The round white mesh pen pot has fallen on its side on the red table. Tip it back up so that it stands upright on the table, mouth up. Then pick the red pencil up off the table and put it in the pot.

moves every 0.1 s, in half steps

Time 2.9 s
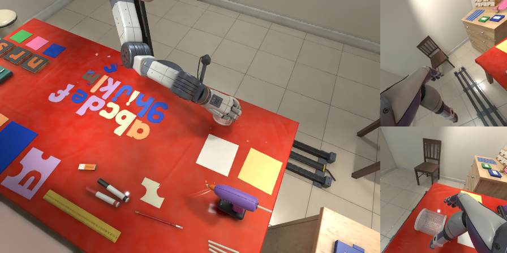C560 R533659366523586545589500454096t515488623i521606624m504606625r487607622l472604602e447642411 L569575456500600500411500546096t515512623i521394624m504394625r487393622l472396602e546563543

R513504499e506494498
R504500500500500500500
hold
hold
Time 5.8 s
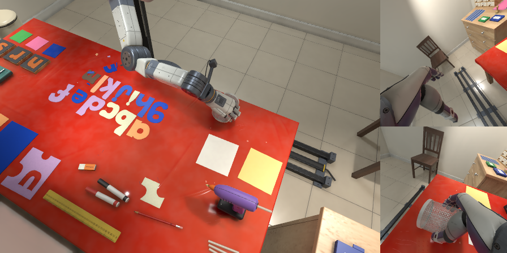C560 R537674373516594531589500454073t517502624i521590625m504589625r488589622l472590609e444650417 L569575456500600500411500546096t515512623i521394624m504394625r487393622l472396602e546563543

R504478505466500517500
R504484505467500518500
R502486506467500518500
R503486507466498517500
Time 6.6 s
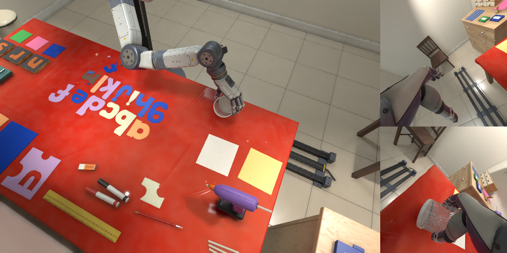C560 R537669374490597480589500454073t517502624i521590625m504589625r488589622l471590609e445648415 L569575456500600500411500546096t515512623i521394624m504394625r487393622l472396602e546563543

R503498507466500517500
R502500506466500517500
R503502507467500518500t498520499
R503504507465500519500
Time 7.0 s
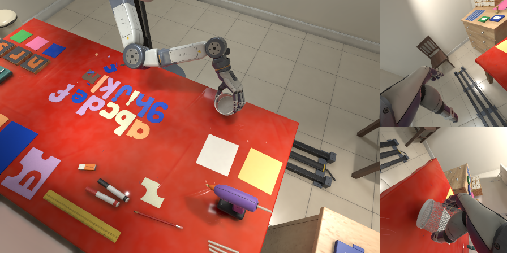C560 R537669374477587457589500454073t517502624i521590625m504589625r488589622l471590609e448648416 L569575456500600500411500546096t515512623i521394624m504394625r487393622l472396602e546563543

R503508507466500517500
R504510505466498517500
R502512506467498518500
R502516506465500519500
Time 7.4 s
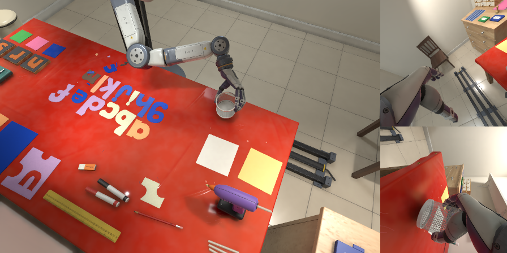C560 R538671374467570436589500454073t517502624i521590625m504589625r488589622l471590609e450649417 L569575456500600500411500546096t515512623i521394624m504394625r487393622l472396602e546563543

R502518506467500518500
R502520506466500517500
R502516504473500513500
R501508502488500507500t497520499
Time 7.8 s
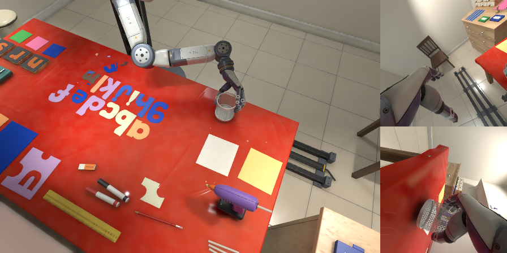C560 R538674375460551424589500454073t517502624i521590625m504589625r488589622l471590609e453651420 L569575456500600500411500546096t515512623i521394624m504394625r487393622l472396602e546563543

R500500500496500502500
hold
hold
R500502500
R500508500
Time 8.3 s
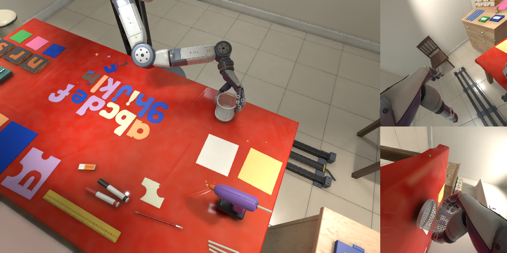C560 R538674375460550423589500454073t516502624i521590625m504589625r488589622l471590609e453651420 L569575456500600500411500546096t515512623i521394624m504394625r487393622l472396602e546563543

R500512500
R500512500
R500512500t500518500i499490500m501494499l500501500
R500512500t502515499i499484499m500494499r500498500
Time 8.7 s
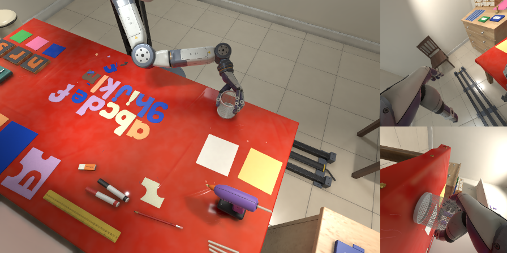C560 R538676375460550423589500454061t513511624i521589625m504585625r488586622l472588610e453652421 L569575456500600500411500546096t515512623i521394624m504394625r487393622l472396602e546563543

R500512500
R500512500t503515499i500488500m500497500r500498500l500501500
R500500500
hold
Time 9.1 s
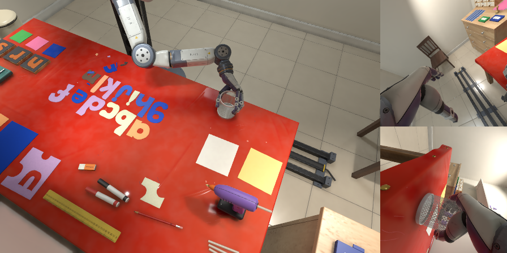C560 R538677375460550423589499454059t514510624i521587625m504582625r487585622l472589609e453652421 L569575456500600500411500546096t515512623i521394624m504394625r487393622l472396602e546563543

Rm500499500r500498500
hold
hold
Rt503515499r500498500
Rt502513500i500491501
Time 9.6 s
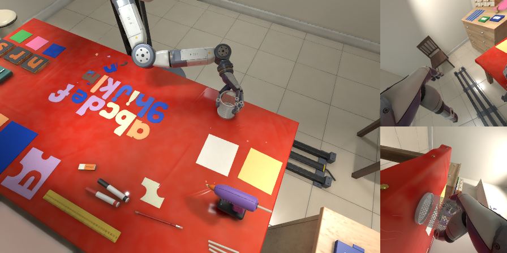C560 R538677375460550423589500454059t515511624i521587625m504582625r487582622l472589609e453652421 L569575456500600500411500546096t515512623i521394624m504394625r487393622l472396602e546563543

Rt501505500i500496500r500499500
Rt500499500i500501500m500501500r500502500
Rt500498500i500502500m500503500r500504500l500503499
Rt500496500i500504500m500505500r500506500l500505498
Rt500487500i500512500m500515500r500514500l500511495
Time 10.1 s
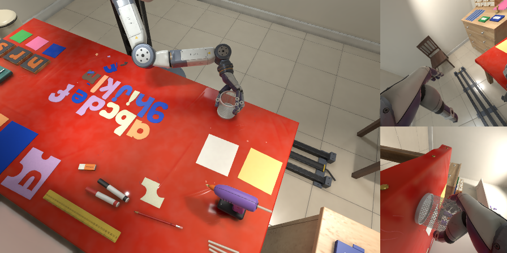C560 R538677375460550423589500454068t515506624i521592625m504586625r487587622l472591608e453652421 L569575456500600500411500546096t515512623i521394624m504394625r487393622l472396602e546563543

Rt501480499i500518498m500519500r500516500
Ri500511499m500515500
Rt500493499i500503500r500508499l499506497
Rt500501500i500498501l499506497
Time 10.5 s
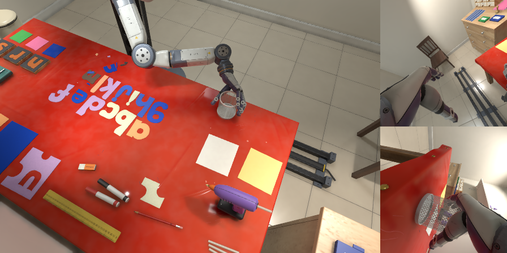C560 R538677375460550423589500454096t515488623i521606624m504604625r487603622l473598606e453652421 L569575456500600500411500546096t515512623i521394624m504394625r487393622l472396602e546563543

Rr500503500l499506497
hold
hold
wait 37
R501498502
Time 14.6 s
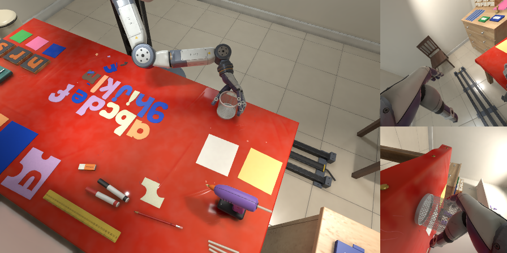C560 R538677375460550423589500454096t515490623i521604625m504604625r487605622l472602604e453652421 L569575456500600500411500546096t515512623i521394624m504394625r487393622l472396602e546563543

R506478515
R516450532
R522424543
R525410544
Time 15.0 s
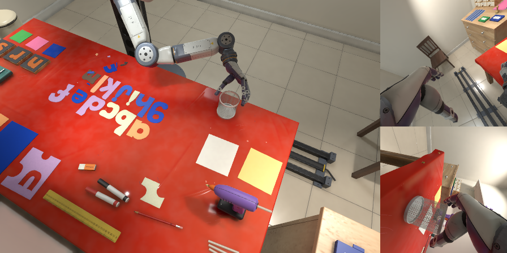C560 R541665381461550423589500454096t515490623i521604625m504604625r487605622l472602604e457651421 L569575456500600500411500546096t515512623i521394624m504394625r487393622l472396602e546563543

R519402535
R513400527
R508430514
R502472506
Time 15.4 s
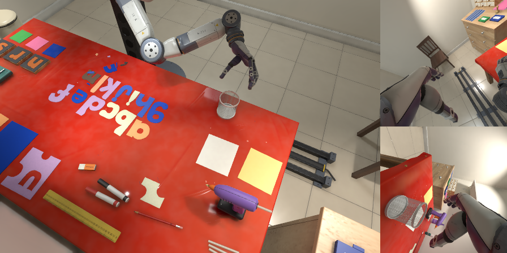C560 R544648386461550423589500454096t515490623i521604625m504604625r487605622l472602604e464645421 L569575456500600500411500546096t515512623i521394624m504394625r487393622l472396602e546563543

R500496500
hold
hold
hold
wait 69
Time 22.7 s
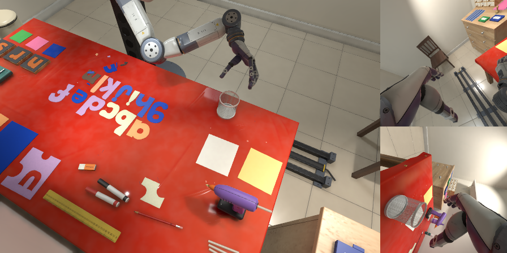C560 R544648386460550423589500454096t515490623i521604625m504604625r487605622l472602604e464645421 L569575456500600500411500546096t515512623i521394624m504394625r487393622l472396602e546563543

B505500500
B514500500
B526500500
B538500500
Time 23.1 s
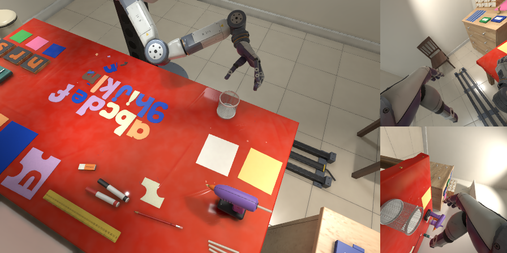C560 R550648383461550423589499454096t515490623i521604625m504604625r487605622l472602604e469645419 L575575453500600500411500546096t515512623i521394624m504394625r487393622l472396602e551563540

B547500500
B555500499
B561500499
B564500500
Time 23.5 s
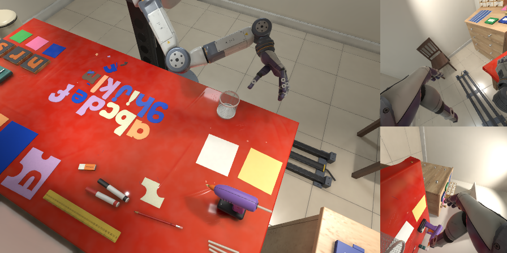C560 R572648371460550423589500454096t515490623i521604625m504604625r487605622l472602604e489645408 L597575441500600500411500546096t515512623i521394624m504394625r487393622l472396602e572563529

B564501500
B563501500
B558500500
B552500499
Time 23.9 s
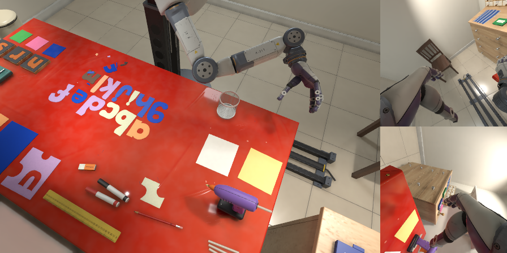C560 R597649359460550423589500454096t515490623i521604625m504604625r487605622l472602604e514645395 L622576429500600500411500546096t515512623i521394624m504394625r487393622l472396602e596563517

B546500499
B536500500
B525500500
B513500500
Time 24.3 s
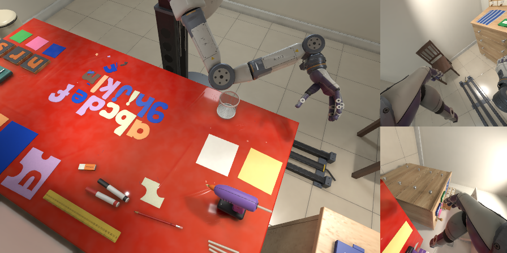C560 R610649352460550423589500454096t515490623i521604625m504604625r487605622l472602604e529645388 L635576422499600500411499546096t515512623i521394624m504394625r487393622l472396602e611563509

hold
hold
hold
hold
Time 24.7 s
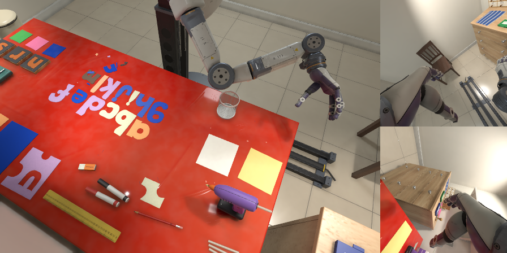C560 R609648352460550423589500454096t515490623i521604625m504604625r487605622l472602604e529645387 L634575422500600500411500546096t515512623i521394624m504394625r487393622l472396602e611563509

hold
hold
hold
hold
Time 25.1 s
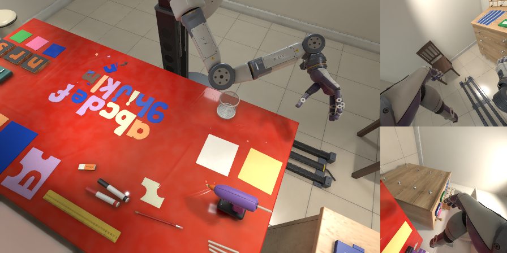C560 R609648352460550423589500454096t515490623i521604625m504604625r487605622l472602604e529645387 L634575422500600500411500546096t515512623i521394624m504394625r487393622l472396602e612563509

hold
Ri499500500m500490500r500496500
Rt500499500i497501500m500467492r500476498l501489505
Rt500498500i496501499m501447471r501444479l504458502
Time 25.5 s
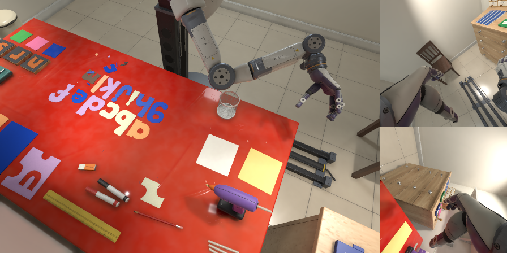C560 R609649352460550423589500454088t515489623i519605624m504580621r487588621l473595607e529645387 L634575422500600500411500546096t515512623i521394624m504394625r487393622l472396602e612563509

Ri496501500m502454456r503443454l507439479
Rm501476464r503466450l506453454
Rr502490471l502481458
Rm501498493l500499479
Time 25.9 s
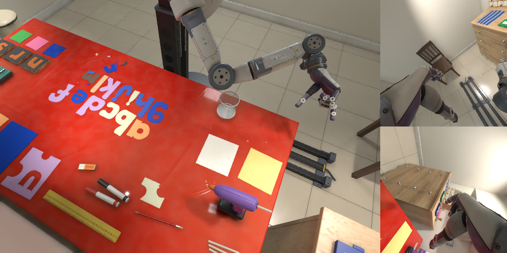C560 R609648352460550423589500454072t515488623i516605624m506544579r490540571l478538565e529645387 L634575422500600500411500546096t515512623i521394624m504394625r487393622l472396602e612563509

Rm501499495r500500498l500502494
Rt500502500i500496501r500501496l501501496
R471498484502506495500t500511501i499482498r500501496
R433494461504512490500t500515501i500482496m500500499
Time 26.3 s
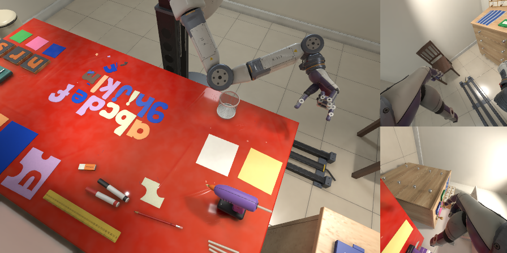C560 R607648351460551424588499452064t515492624i515598624m507543575r490540567l479539560e528646387 L635575422500600500411500546096t515512623i521394624m504394625r487393622l472396602e612563509

R408492446505516487500t500514498i500484489
R402494444507518486500t500512491i501488485
R405498445506520484500t500513483i501489489
R407498444506520484500i501490494
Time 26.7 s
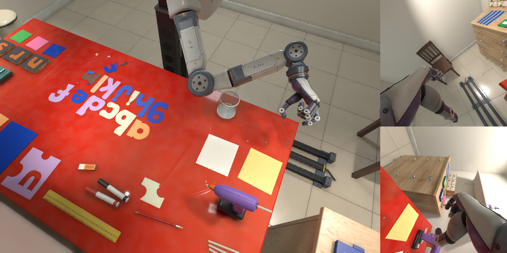C560 R585648339456560433580491440031t516514612i516575608m506543574r490540566l479539560e511647381 L634575422500600500411500546096t515512623i521394624m504394625r487393622l472396602e612563509

R405500445506520484500t501511491i501491499
R404502443506520484500t501510497i501495500e417490479
R405504445506520484500t501510499i500495500e419486482
R405504445506520484500t500499499i500498499
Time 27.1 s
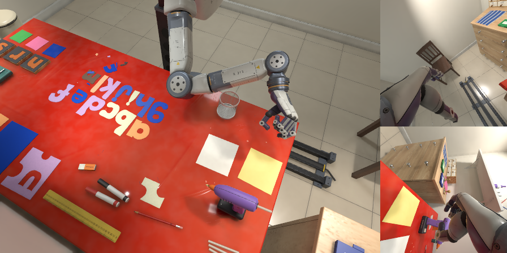C560 R564648327455569443568485429016t517525607i517567608m506543574r490540566l479539560e493646376 L634575422500600500411500546096t515512623i521394624m504394625r487393622l472396602e612563509

R405506445508522483500t499495500i500499500
R405506445508522483500t500501500i500499500
R405508445508522483500t500502500
R405510445506522484500t501504500
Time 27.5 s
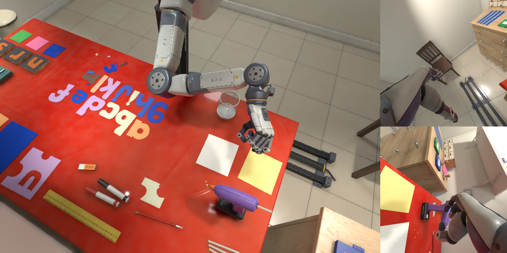C560 R543650316456577454554482418016t516524606i517566608m506543574r490540566l479539560e476643376 L634575422500600500411500546096t515512623i521394624m504394625r487393622l472396602e612563509

R405512445506522482500t501504500i500499500
R405514445507522482500t500502499i500497499r500500499
R406514447508522483500t500500499i500499500
R405516445508522483500t500501499i500498499
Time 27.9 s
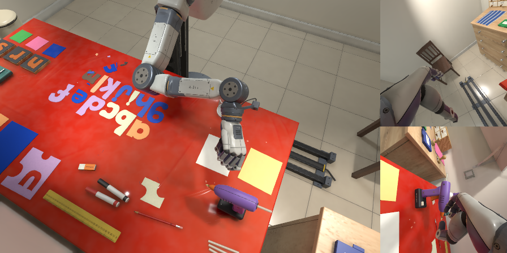C560 R525653306460584464540481410013t517526606i518565607m506543574r490540566l479539560e464642379 L634575422500600500411500546096t515512623i521394624m504394625r487393622l472396602e612563509

R405518445507522482500t500500501i500501501
R403520446507524482500t500501500i500499500
R404522447507524482500t500500501i500501501e480508515
R406524447507524482500t501502500i500501500e486506513
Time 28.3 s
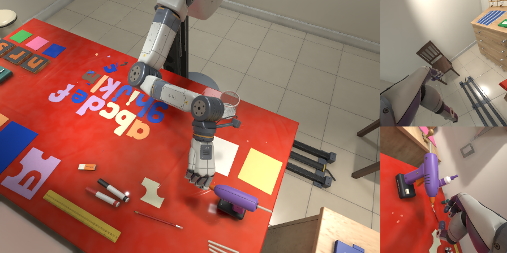C560 R505658295467591476521482404012t517527606i518565608m506543574r490540566l479539559e458644384 L634575422500600500411500546096t515512623i521394624m504394625r487393622l472396602e612563509

R406526447507524482500e492504508
R406530447507524480500t500501500e497502503
R408534448507526480500
R408536448507526480500
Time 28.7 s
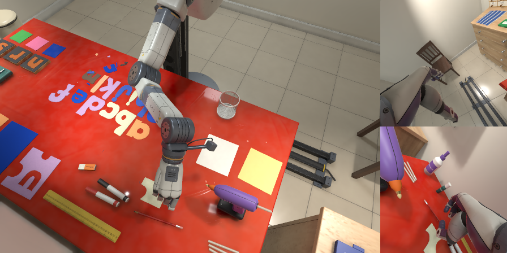C560 R485664284478597487500487401011t517528606i518566608m506543574r490540566l479539559e458644384 L634575422500600500411500546096t515512623i521394624m504394625r487393622l472396602e612563509

R411542449508526479500
R412548451508528479500
R420556456508528479500
R433562461507526482500
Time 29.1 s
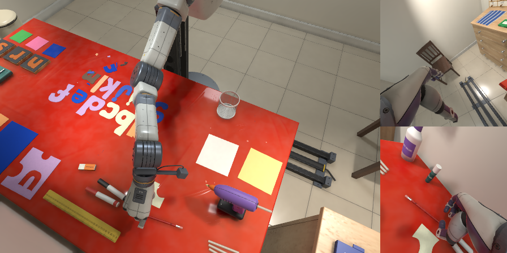C560 R467675274493600497479496402011t517528606i518566608m506543574r490540566l479539559e461640380 L634575422500600500411500546096t515512623i521394624m504394625r487393622l472396602e612563509

R453562472505518487500
R471560484503512492500
R488542492
hold
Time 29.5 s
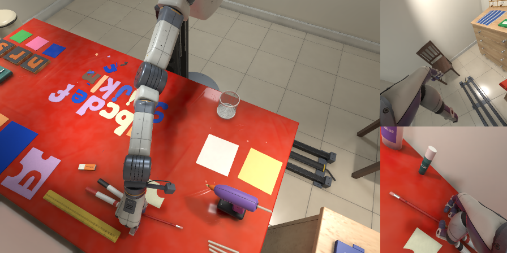C560 R460687270500600501470501405011t517528606i518566608m506543574r490540566l479539559e465637376 L634575422500600500411500546096t515512623i521394624m504394625r487393622l472396602e612563509

R502502499498500501500
hold
hold
R506498504500498500500
